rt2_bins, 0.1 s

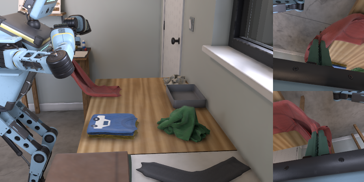R 306 -64 210, -2 37 -93, -100 0 2, 3. L 305 70 213, -2 -36 -93, 100 0 -2, 3. Base. Camera 621 -1550 602, 5 93 -36, 100 -5 0

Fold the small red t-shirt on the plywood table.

0 133 128 127 128 132 128 255 133 128 127 129 131 128 252 128 128 128
